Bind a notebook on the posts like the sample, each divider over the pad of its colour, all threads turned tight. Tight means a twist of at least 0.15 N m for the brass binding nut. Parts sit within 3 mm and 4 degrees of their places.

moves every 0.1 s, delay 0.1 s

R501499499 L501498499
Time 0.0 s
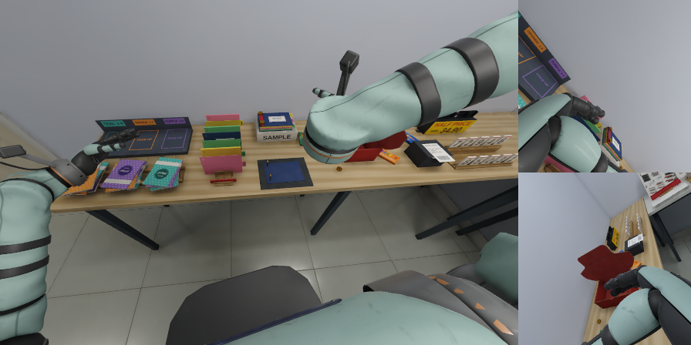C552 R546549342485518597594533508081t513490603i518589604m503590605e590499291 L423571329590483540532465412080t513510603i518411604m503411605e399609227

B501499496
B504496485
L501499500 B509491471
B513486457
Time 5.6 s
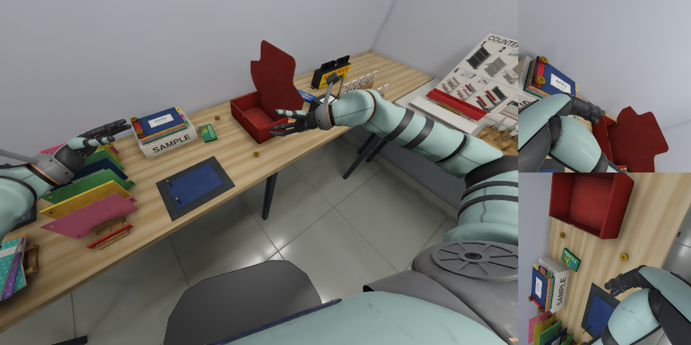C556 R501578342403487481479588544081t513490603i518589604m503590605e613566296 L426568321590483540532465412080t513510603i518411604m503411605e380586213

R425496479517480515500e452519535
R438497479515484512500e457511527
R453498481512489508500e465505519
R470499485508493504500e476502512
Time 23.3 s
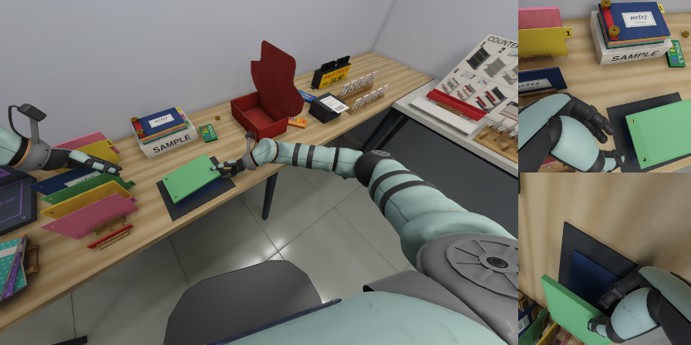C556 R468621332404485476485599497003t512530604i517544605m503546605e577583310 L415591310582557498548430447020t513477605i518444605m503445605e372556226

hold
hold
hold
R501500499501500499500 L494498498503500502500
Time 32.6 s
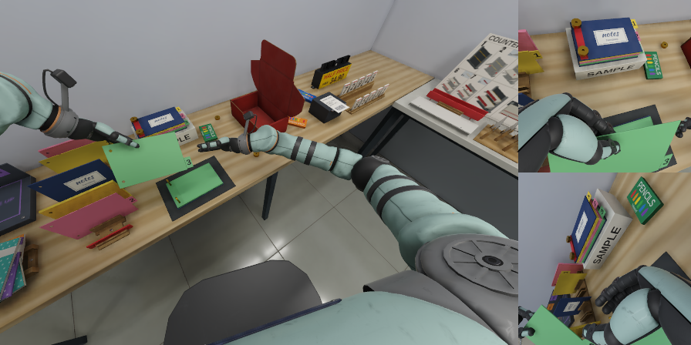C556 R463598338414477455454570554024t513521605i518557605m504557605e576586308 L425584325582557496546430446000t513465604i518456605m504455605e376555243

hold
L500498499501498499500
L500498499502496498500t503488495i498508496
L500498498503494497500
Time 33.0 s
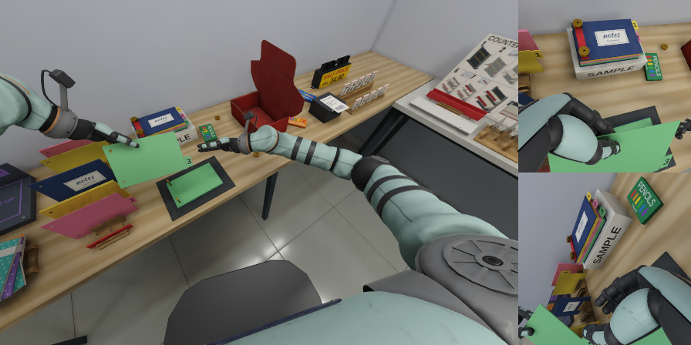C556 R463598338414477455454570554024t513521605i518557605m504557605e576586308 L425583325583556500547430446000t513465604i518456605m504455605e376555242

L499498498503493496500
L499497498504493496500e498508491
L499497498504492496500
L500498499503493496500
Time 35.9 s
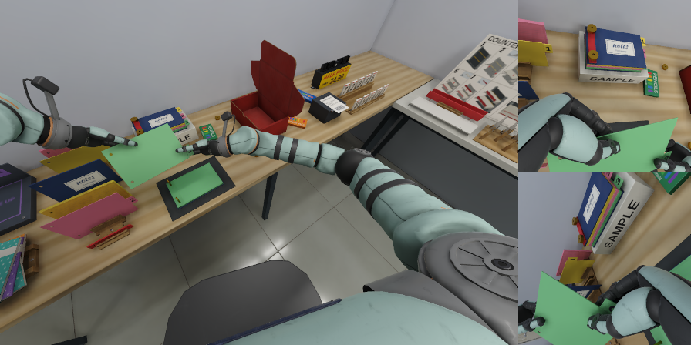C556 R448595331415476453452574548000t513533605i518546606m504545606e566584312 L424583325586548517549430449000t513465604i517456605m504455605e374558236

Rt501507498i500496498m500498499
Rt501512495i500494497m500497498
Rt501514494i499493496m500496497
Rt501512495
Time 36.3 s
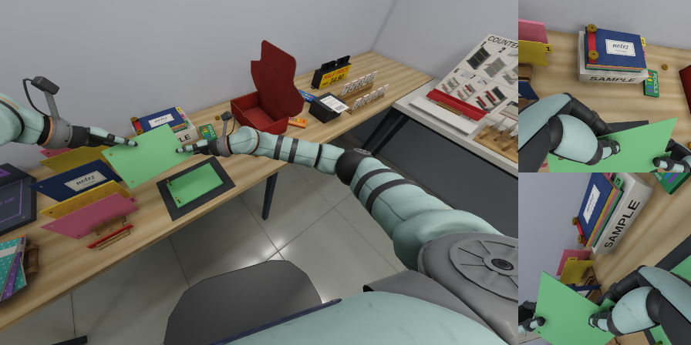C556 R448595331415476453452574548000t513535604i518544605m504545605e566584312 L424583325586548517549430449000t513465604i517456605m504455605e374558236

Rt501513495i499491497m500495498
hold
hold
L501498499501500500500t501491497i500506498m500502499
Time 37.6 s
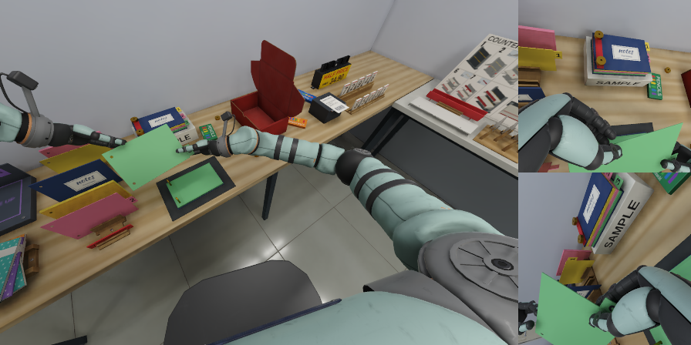C556 R449596331415476453454576546000t513535604i518544606m503545605e567583312 L417581321586550514549430448014t512474604i517447605m504447605e372555231

R518511502491502490500 L496516478495508504500
R522514502489502488500 L499517479495508504500
R523515502488502487500 L500514482496507504500
R523515502487502487500 L500510486497505503500
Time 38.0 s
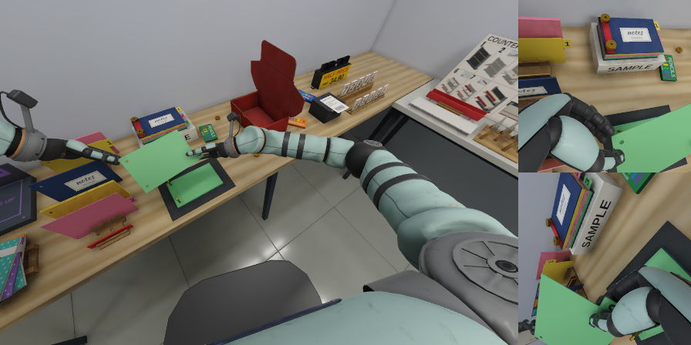C556 R457602332410484459467587537000t513535604i518544606m503544605e573575315 L415588313584555502547429448018t512476604i518445605m504445605e371554226

R523516503487503487500 L500505492
R522516503488503487500
R522515503488502487500
R522514503488502487500
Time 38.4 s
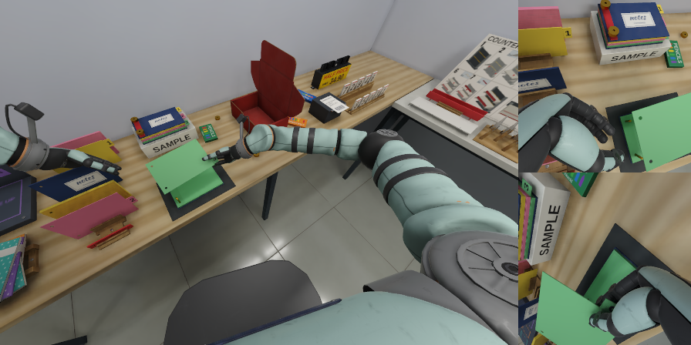C556 R466610334406495465487597519000t513535604i518544606m503544605e577570316 L415590310583556498547429447018t512476604i518445605m504445605e371554226

R518512502490501489500
R513508501493501492500
R508504500
R503500499499500499500
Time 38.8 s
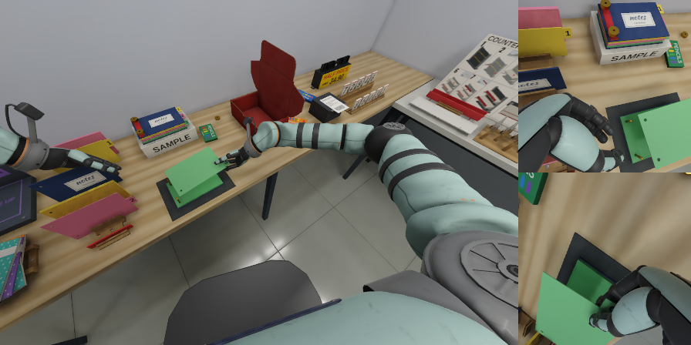C556 R473615335406504467502600506000t513535604i518544606m503544605e578567317 L415590310583556498547429447018t512476604i518445605m504445605e371554225

hold
hold
R495501495500501499500 L501499499
R490504491500502498500e489496504
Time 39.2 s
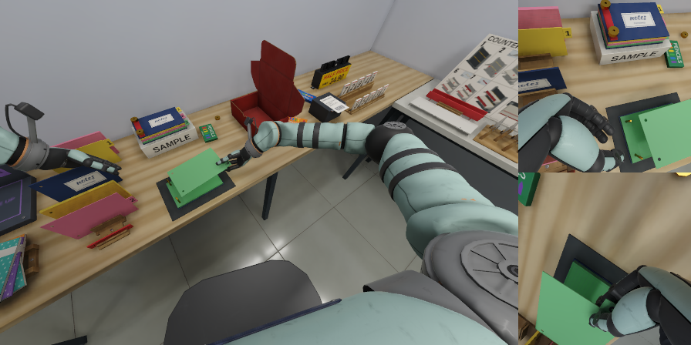C556 R473616335406505468503600506000t513535604i518544606m503544605e577567317 L415590310583556498547429447018t512476604i518445605m504445605e371554225

R488504490500502498500
R489504490499502498500
R494504493
R499502498500501499500
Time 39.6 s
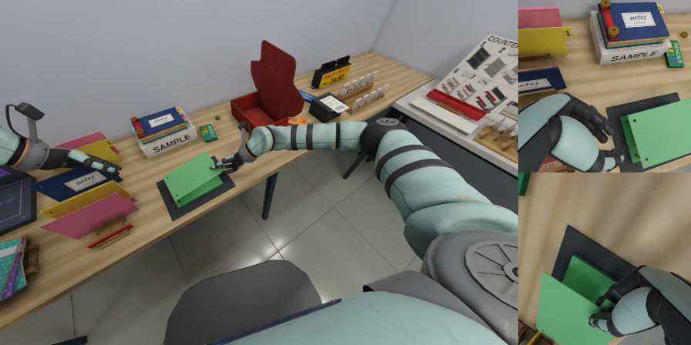C556 R468619331405507470506600504000t513535604i518544606m503544605e574566318 L415590310583556498547429447018t512476604i518445605m504445605e371554226

R501502499
R501502499
R501503499
R501502499
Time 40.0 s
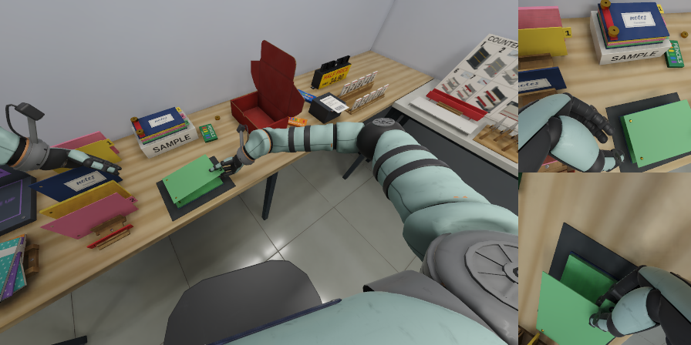C556 R468621331405508471507600504000t513535604i518544606m503544605e573566318 L415590310583556498547429447018t512476604i518445605m504445605e371554225

R501501499
hold
hold
hold
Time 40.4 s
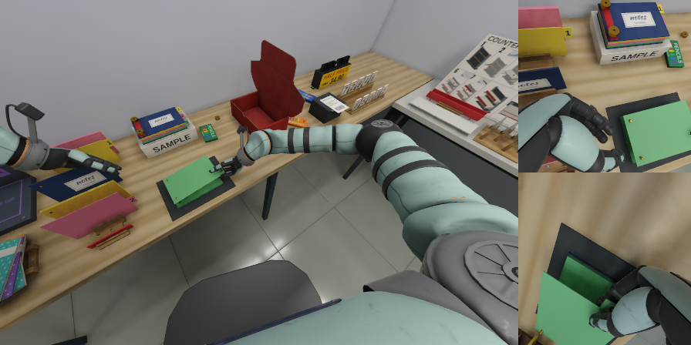C556 R468621331405508471507600504000t513535604i518544606m503544605e573567318 L415590310583556498547429447018t512476604i518445605m504445605e371554225

R501500499502500499500 L491498504502501502500
R501502499503499497500 L480499511505501505500
R500504499504499496500 L470499516509501507500
R500504499504500496500t502510497i499493497 L463499520511502508500
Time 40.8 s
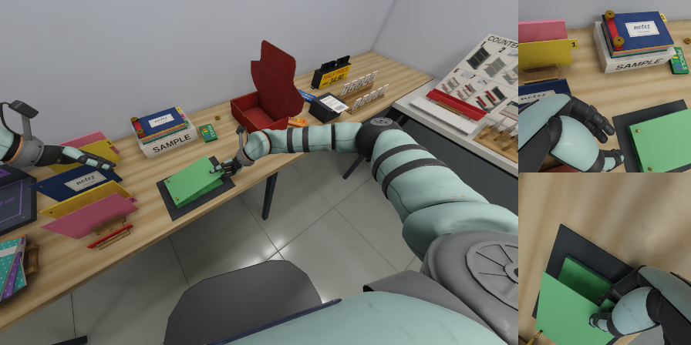C556 R468623331405513470511599508000t513535604i518544606m503544605e571565319 L406591315579561501550436442018t512476604i518445605m504445605e371555226

R501501498503501496500t501503499i500498499m500499499 L460500521512502509500
R501498498502500495500t500499500i500501500m500501500 L459500521512501510500
R500497499502500493500i500502500m500502500 L459499522512501510500
R501498499502501490500t500499500i500502500m500502500 L460499522512502509500
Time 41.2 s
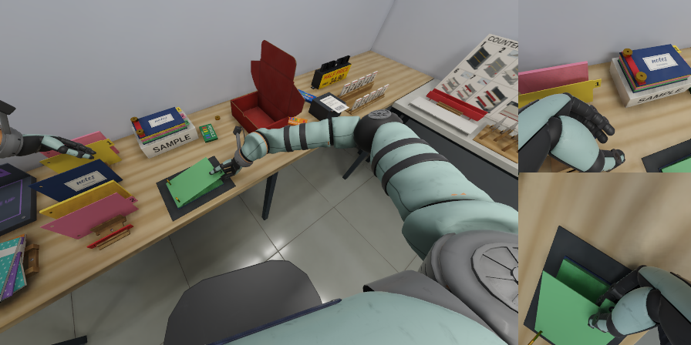C556 R467624331407522471519597512000t513533605i518545606m503546605e569560320 L387591325570570510556455430018t512476604i518445605m504445605e373559229

R502501500500501487500t500498500i500503500m500503500 L460500521512501509500
R504503501498501487500t500495500i500506500m500505500 L460500521512501510500
R507502504499501492500t500495500m500505500 L460500522512501510500
R510500506500500497500 L460502522512501510500
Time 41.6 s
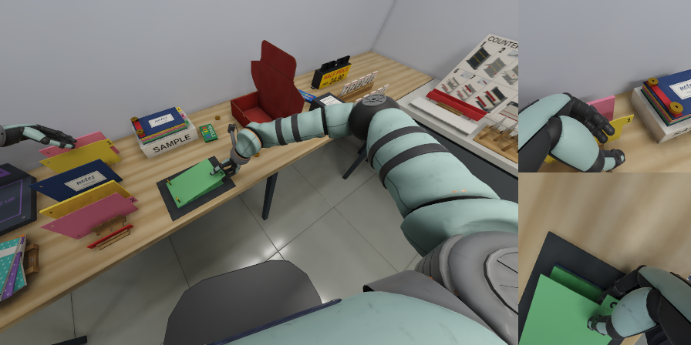C556 R470626332411537473535593511009t513529605i518551605m503550605e564554322 L366593336560577523559478422018t512476604i518445605m504445605e376564236

R514500508m500503500 L461506522512501510500
R518499509t500498500i500501500 L463510520511501509500
R521497511m500501500 L471512516509501508500
R523493512t500498500i500502500m500502500 L480511511507500506500
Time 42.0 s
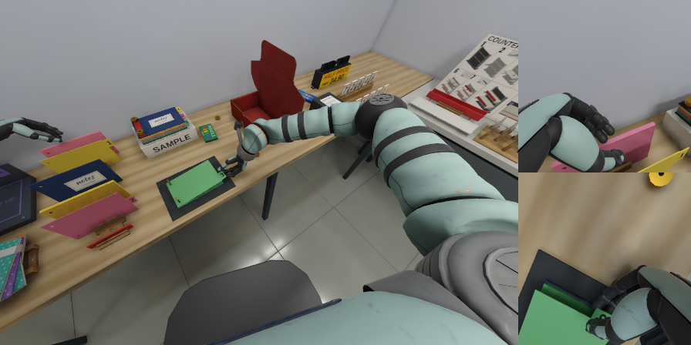C556 R476626337411537473536593511013t513527605i518552606m503552605e569554321 L352597344552579532558495419018t512476604i518445605m504445605e381567248

R521478509501500502500t500496500i500504500m500504500 L490505505504500504500
R515464506503499504500t500498500i500502500m500502500 L498500501
R504468502505497508500t500496500i500504500m500504500
R495479500507496513500t500497500
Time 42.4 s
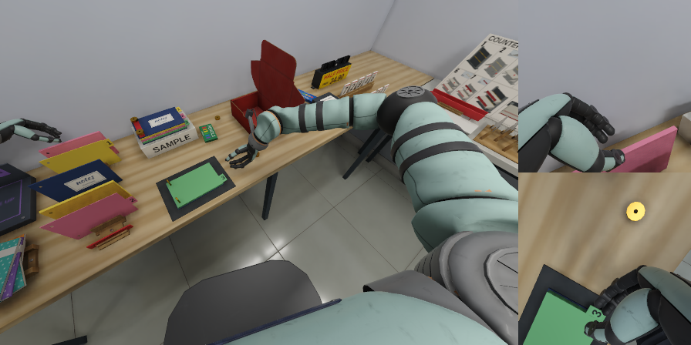C556 R482614340410532472529594516019t512524605i518555606m503556605e577549320 L348599346549580534558499418018t512476604i518445605m504445605e383566251

R490486499509496515500m500502500
R488489498509496515500
R488490498509495515500 L502498499
R488490498509495515500
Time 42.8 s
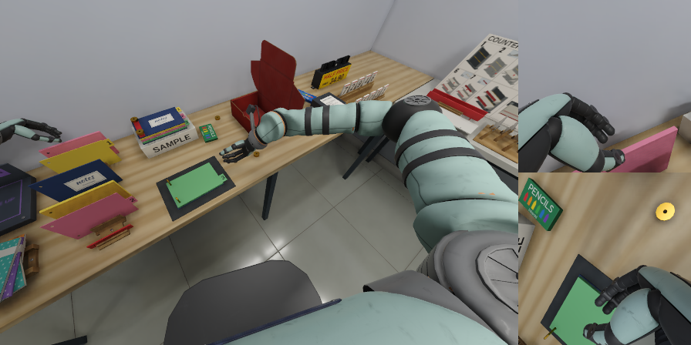C556 R475608339406513468503595532023t512522605i518557606m503558605e581555318 L348600346549580534558499419018t512476604i518445605m504445605e383566251

R488490497509496515500
R488490497509496515500
R488489498508496515500
R488490498508496515500
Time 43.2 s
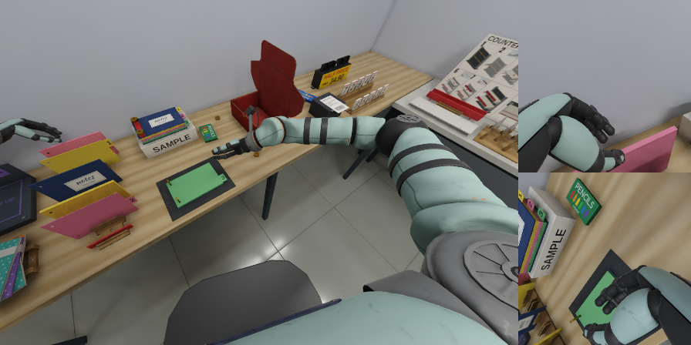C556 R470604339407498464482589542023t512522605i518557606m503558605e582565316 L348599346549580535558499419018t512476604i518445605m504445605e383566251

R488490497509496515500
R488490497509496515500
R488490498509496515500
R489490498508497514500
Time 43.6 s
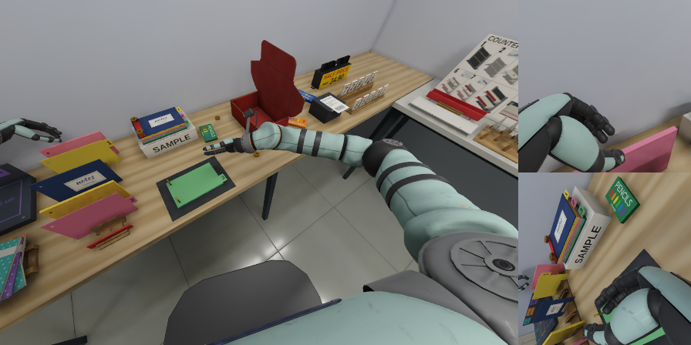C556 R464600338412483456460576551023t512522605i518557606m503558605e579580311 L348599346549580535558499419018t512476604i518445605m504445605e383566251

R493493498505499509500
hold
hold
hold
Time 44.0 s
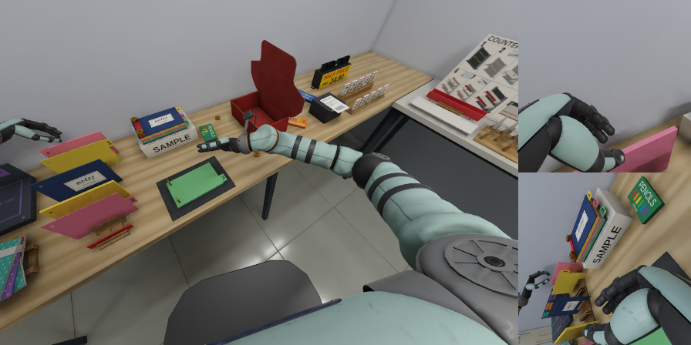C556 R462598338414478455454571554023t512522605i518557606m503558605e577585309 L348599346549580535558499419018t512476604i518445605m504445605e383566251

hold
hold
L503497498
hold
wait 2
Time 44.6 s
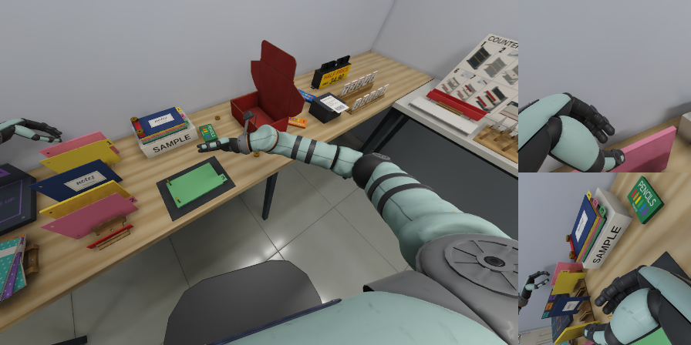C556 R462598338414478455454571554023t512522605i518557606m503558605e577585309 L349599346549580535558499419018t512476604i518445605m504445605e382567251

L502506499
L502513499501499500500
L502515499
L502514498
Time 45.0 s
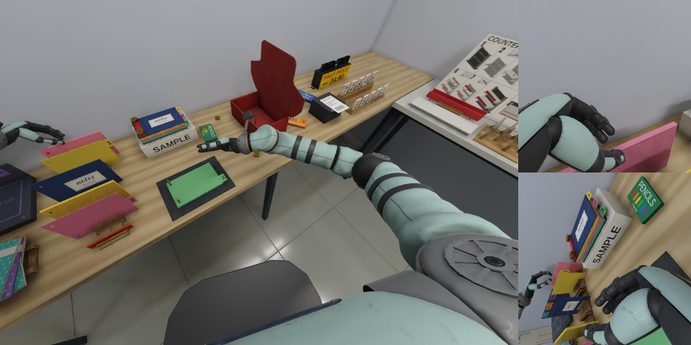C556 R462598338414478455454571554023t512522605i518557606m503558605e577585309 L349604346549580536559500419018t512476604i518445605m504445605e383569251

L502514498
L502512499
L502506499
hold
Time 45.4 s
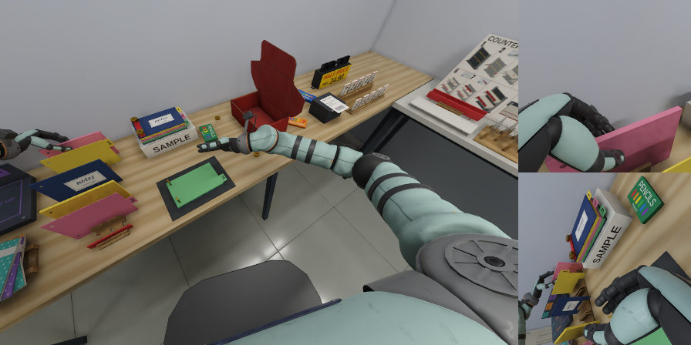C556 R462598338414478455454571554023t512522605i518557606m503558605e577585309 L349610346549580536559500419018t512476604i518445605m504445605e385571252

hold
Lt500497500i500502500m500503500
Lt500495500i500504500m500505500
hold
Lt500495500i500504500m500505500
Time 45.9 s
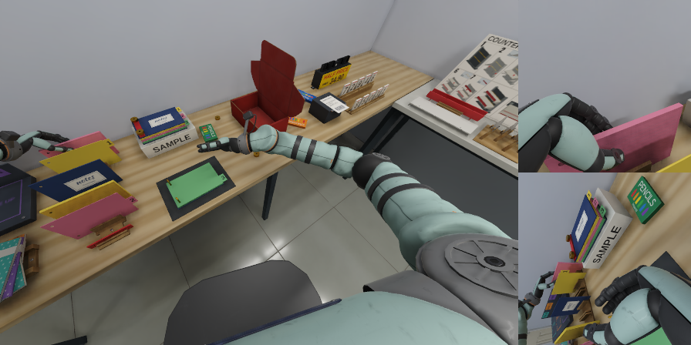C556 R462598338414478455454571554023t512522605i518557606m503558605e577585309 L349610346549580536559500419013t513473604i518447605m504448605e385571252

Lt500496500i500504500m500505500
Lt500496500i500504500m500505500
Lt500496500i500505500m500505500
Lt500501500i500505500m500500499
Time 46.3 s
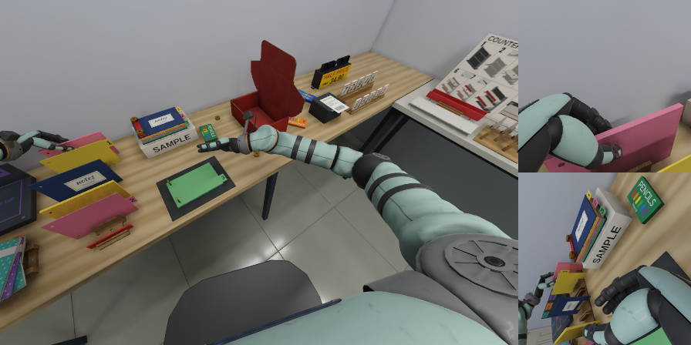C556 R462598338414478455454571554023t512522605i518557606m503558605e577585309 L349610346549580536559500419005t513470605i518452605m504453606e385571252

Li500505500
Lt501493498i500503499m500503499
Lt501485495i500505497m500506498
Lt502480493i499507496m500507498
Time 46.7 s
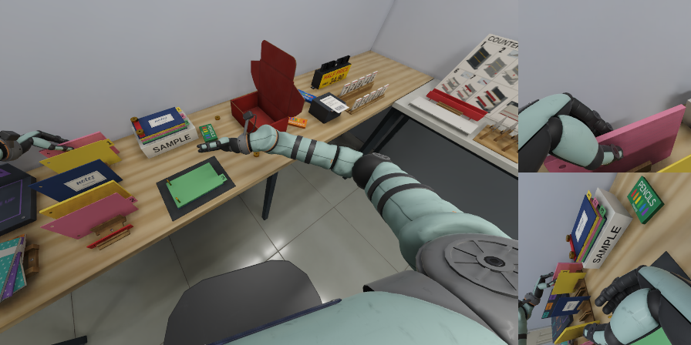C556 R462598338414478455454571554023t512522605i518557606m503558605e577585309 L349610346549580536559500419004t513470605i518454606m504453605e385571252

Li499508496
Lt501484494i499509496
hold
hold
L502492498
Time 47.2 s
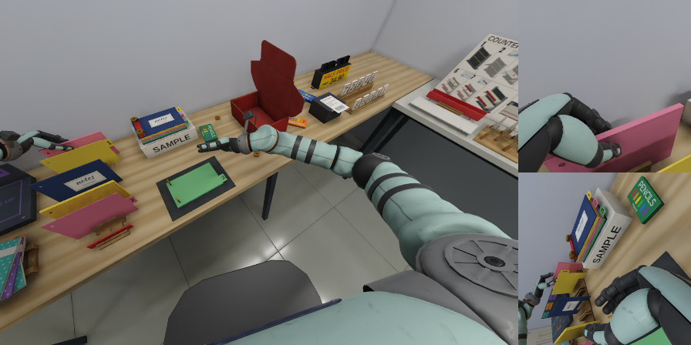C556 R462598338414478455454571554023t512522605i518557606m503558605e577585309 L349610346549580535559500419002t513468604i518454605m503454606e385571252

L502485498
L502476499
L501467499
L502457498m501507496
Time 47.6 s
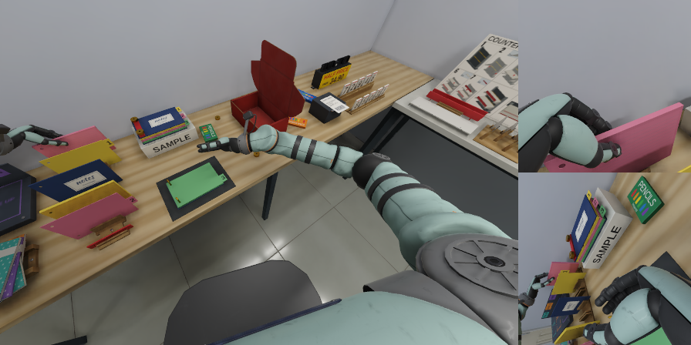C556 R463598338414478455454571554023t512522605i518557606m503558605e577585309 L349601346549580536559500419002t513468604i518454605m503454606e383568251

L502450498
L502448498
L504450498499500500500
L517461495496500497500
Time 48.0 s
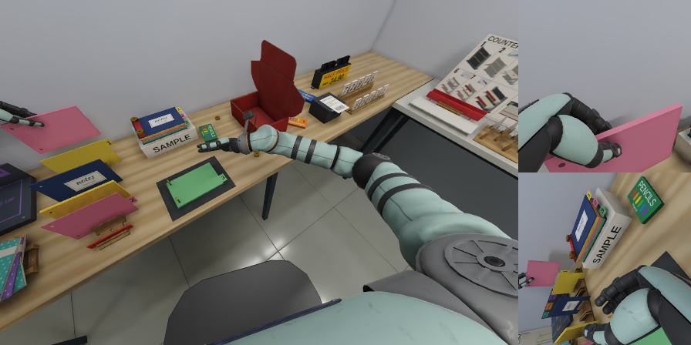C556 R463598338414478455454571554023t512522605i518557606m503558605e577585309 L349580346549580535559499419002t513468604i518454605m504454605e380559249

L531475491494499494500
L540490488491499493500
L546500487489499492500
L548505487489499491500
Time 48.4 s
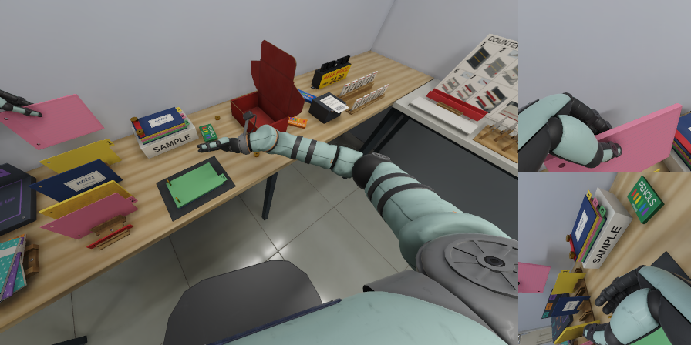C556 R463598338414478454454571554023t512522605i518557606m503558605e577585309 L366575341556579526560483422002t513468604i518454605m504454605e377558243

L548506487489499490500
L548505487489499490500
L548506487489499491500
L548506487489499491500
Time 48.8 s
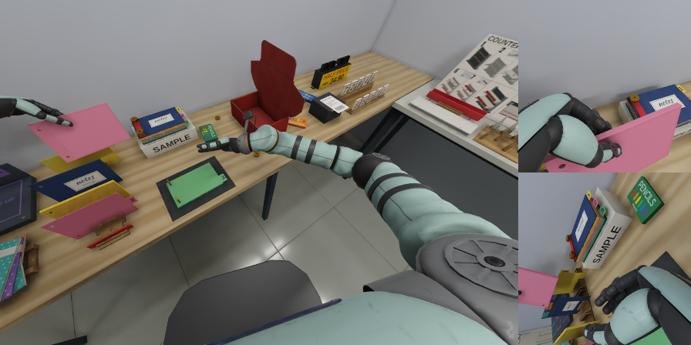C556 R462598338414478455454571554023t512522605i518557606m503558605e577585309 L387578336566574515558463428002t513468604i518454605m504454605e375557240

L547505487489499490500
L547505487489500490500
L548506487488500491500
L549506487488499491500
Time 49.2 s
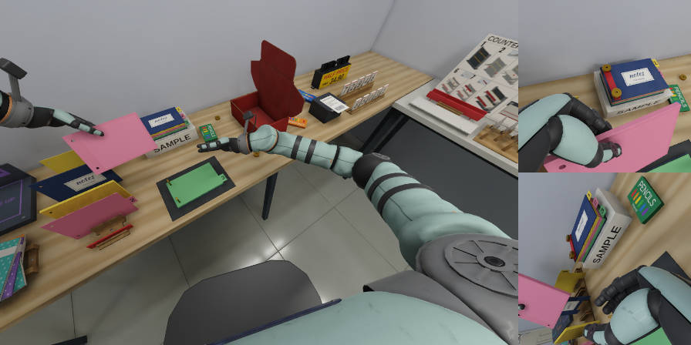C556 R462598338414478455454571554023t512522605i518557606m503558605e577585309 L410581330576565503552442438002t513468605i518454605m504454605e375556241

L547505487489499491500
L539504489491499492500
L529503491493499494500
L516501495
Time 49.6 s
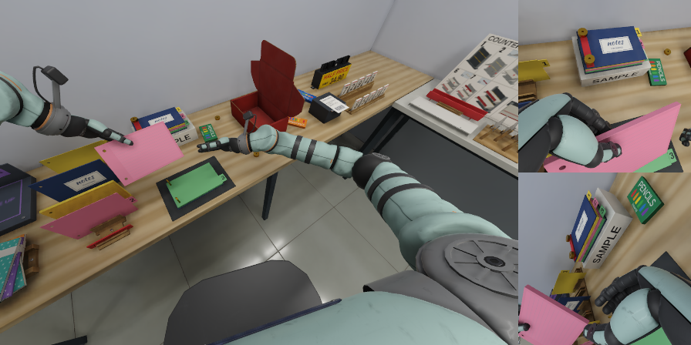C556 R462598338414478455454571554023t512522605i518557606m503558605e576585309 L424583326582557498547430446002t513468605i518454605m504454605e376556243

hold
L501498499500501499500
hold
hold
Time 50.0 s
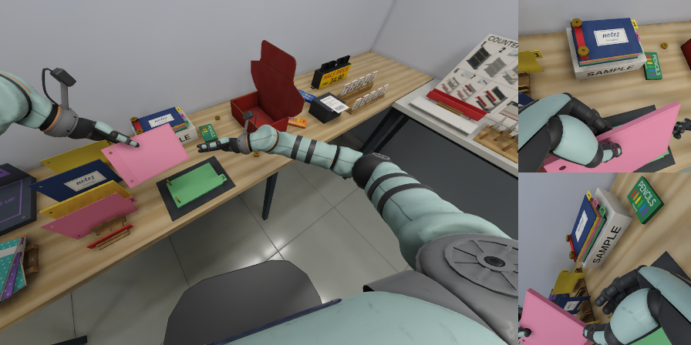C556 R462598338414478455454571554023t512522605i518557606m503558605e577585309 L425583325583556497546429446002t513468605i518454605m504454605e377556244

hold
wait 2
L500499500
hold
hold
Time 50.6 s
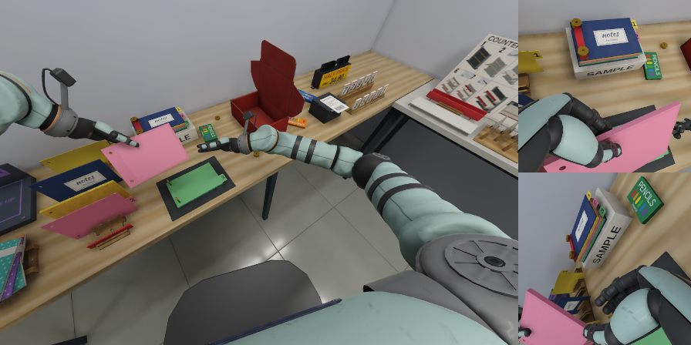C556 R462598338414478455454571554023t512522605i518557606m503558605e577585309 L425583326583556497546429446002t513468605i518454605m504454605e377557244

hold
R486497495500498503500
R472497490500496506500
R474496490500497505500
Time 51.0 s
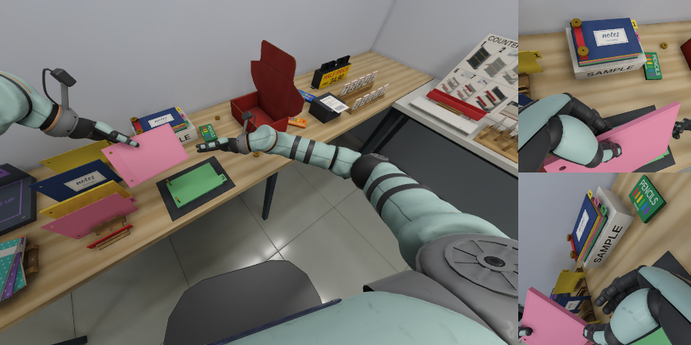C556 R458598336415476453450569553023t512522605i518557606m503558605e570588309 L425583326583556497546429446002t513468605i518454605m504454605e376557244

R482494491
R487493491
R489494491
R494495494
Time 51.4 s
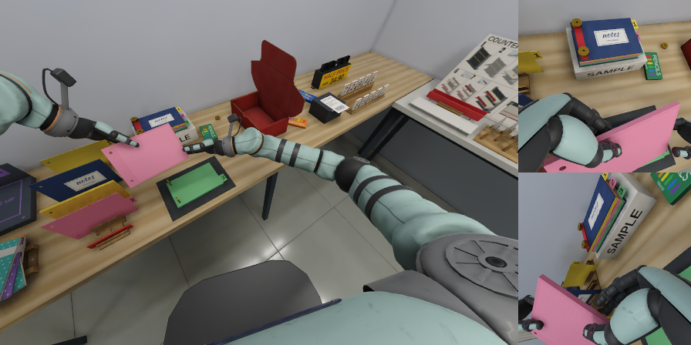C556 R449596332417473451447568552023t512522605i518557606m503558605e565588309 L425583326583556497546429446002t513468605i518454605m504454605e377557244

hold
R501499499
Rt500504500i500496500m500497500 Li500508497m499508496
Rt500506500i500494500m500495500
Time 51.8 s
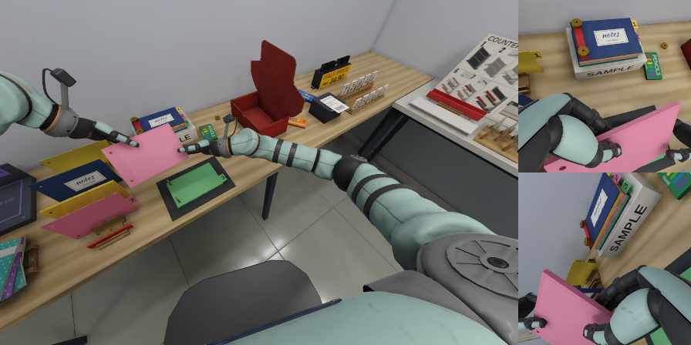C556 R449595332417473451448568552023t512522605i518557606m503557605e565587309 L425583326583556497546429446002t513468605i518454605m504454605e377557244

Rt500506500i500494500
Rt500506500i500494500m500495500
Rt500505500i500494500m500495500
Rt500505500i500494500m500495500
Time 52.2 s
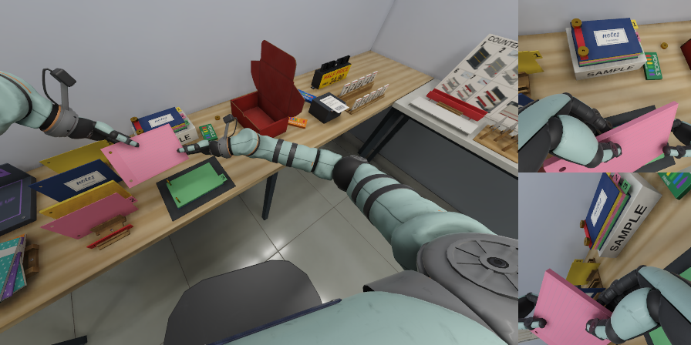C556 R449596332417473451448568552009t512529605i518550606m503551605e565587310 L425583326583556497546429446002t513468605i519454605m502454605e377557244

Rt500505500i500493500m500495500
Rt500503500i500498499m500495500
Rt500501499m500495500
Rt501507498i499494498m500499499
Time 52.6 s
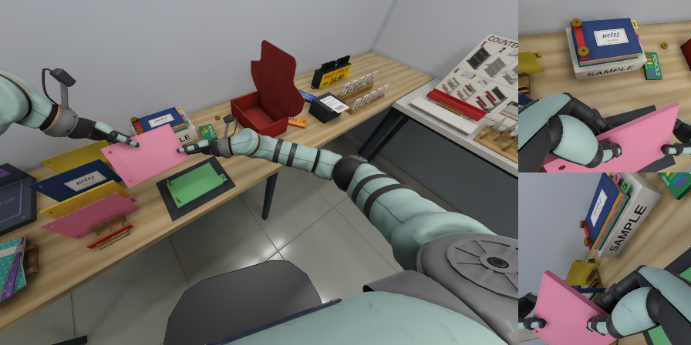C556 R449596332417473451448568552004t512530606i518547606m503546606e565587309 L425583326583556497546429446002t513468605i519454605m502454605e377557244

Rt501513495i499490497m500498498
Rt502519493i499487496m501497497
Rt502519493i499487495m501495498
Ri499486495
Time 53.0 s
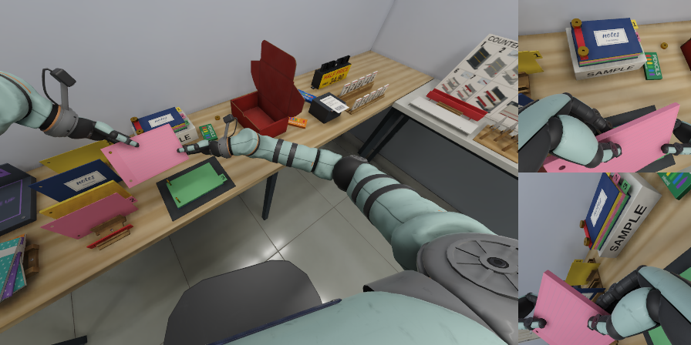C556 R449596332417473451448568552002t513532605i518546606m504547605e565587310 L425583326583556497546429446002t513469605i519454605m502454605e377557244

Rm500495498
hold
hold
Lt501492497i499504498m501504498
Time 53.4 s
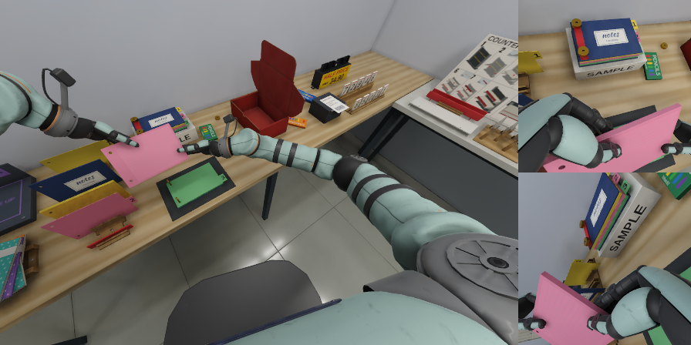C556 R449596332417473451448568552002t513531605i520545606m504546605e565587310 L425583326583556497546429446002t512469605i519454605m502454605e377557244

Lt501500500i500499500m500501500
Lt500501500m500499500
L501498499t500501500i500498500m500498500
L497495499t501501499i500497500m500498499
